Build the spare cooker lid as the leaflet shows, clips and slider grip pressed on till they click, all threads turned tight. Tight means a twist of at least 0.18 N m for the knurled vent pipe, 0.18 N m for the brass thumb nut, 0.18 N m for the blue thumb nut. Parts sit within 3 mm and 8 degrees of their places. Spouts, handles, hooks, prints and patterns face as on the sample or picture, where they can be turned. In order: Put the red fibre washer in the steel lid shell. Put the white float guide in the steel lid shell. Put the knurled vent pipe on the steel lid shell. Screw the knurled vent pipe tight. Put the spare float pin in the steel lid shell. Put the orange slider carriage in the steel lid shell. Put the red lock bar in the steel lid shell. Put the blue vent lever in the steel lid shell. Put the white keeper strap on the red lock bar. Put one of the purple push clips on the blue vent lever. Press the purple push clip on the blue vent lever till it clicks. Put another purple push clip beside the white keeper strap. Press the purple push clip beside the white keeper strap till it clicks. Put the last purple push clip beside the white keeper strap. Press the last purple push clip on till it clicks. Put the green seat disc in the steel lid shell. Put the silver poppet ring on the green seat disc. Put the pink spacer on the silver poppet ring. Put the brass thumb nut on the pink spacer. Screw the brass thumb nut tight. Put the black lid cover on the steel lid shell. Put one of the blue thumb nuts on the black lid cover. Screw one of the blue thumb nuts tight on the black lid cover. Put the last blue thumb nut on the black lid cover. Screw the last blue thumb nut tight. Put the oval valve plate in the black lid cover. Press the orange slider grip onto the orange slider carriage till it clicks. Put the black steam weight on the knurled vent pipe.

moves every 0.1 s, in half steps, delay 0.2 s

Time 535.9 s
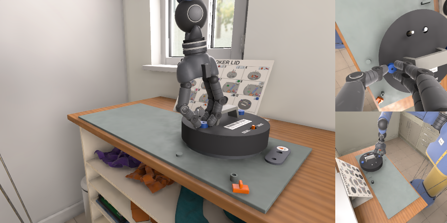C516 R526545386515599506591484538012t500481676i515517678m485516678e516437277

hold
R496496501
hold
R494496503
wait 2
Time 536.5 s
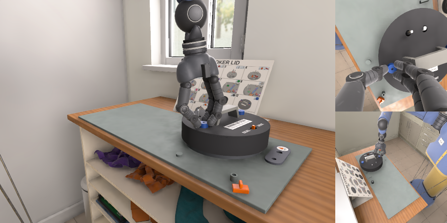C516 R526545386515599506591484537012t500482676i515517678m485516678e516437277

Rt500508497e497494494
R496496501501492499500t500504499i500496499m500497499
R497494500501484499500t500499500i500501500m500501500e492482488
R497492500500470500500t500498500i500502500m500502500e490474487
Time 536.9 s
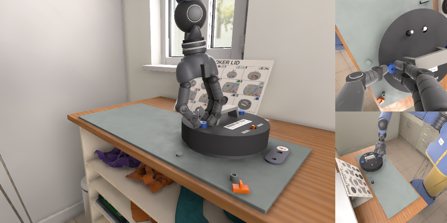C516 R526545386515599506591484538012t500481676i515517678m485516678e516436277

R499490501499456499500t500497500i500503500m500503500e491484481
R500490500500438500500t500497500i500503500m500504500e488498467
R500492497500422500500m500503500e487508463
R500492497500414500500t500499500i500502500m500504500e488508464
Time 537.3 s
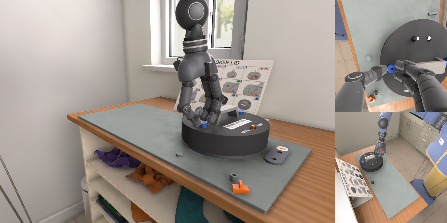C516 R526544386513599510578484561018t500479676i515519678m485518678e514432275

R501494499500412500500i500502500m500502500e491504476
R503494500497414500500
R501496501494412500500
R500496503494410500500e505490520
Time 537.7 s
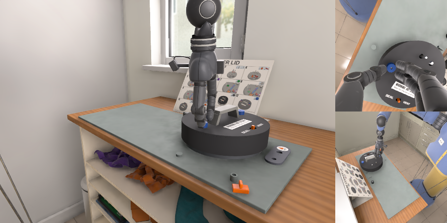C516 R526543386504599515526484595022t500477676i515521678m485522678e512432269

R500498503493408498500
R500498503490406495500e510476543
R498498504489406494500
R498496504490404493500e509474547
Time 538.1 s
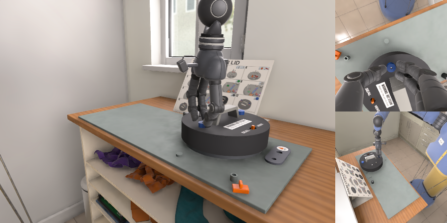C516 R527543386496599511460488591022t500477676i515522678m485522678e513429273

R497496503493404493500
R497496503495402491500e502474531
R497496503496398490500
R496496504499400493500e498480516
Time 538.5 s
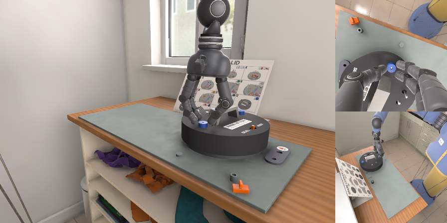C516 R527543386496600502409496542022t500477676i515522678m485522678e515423283

R497496503499406496500
R497496503500410497500
R496498501500410500500
R496498501500408500500
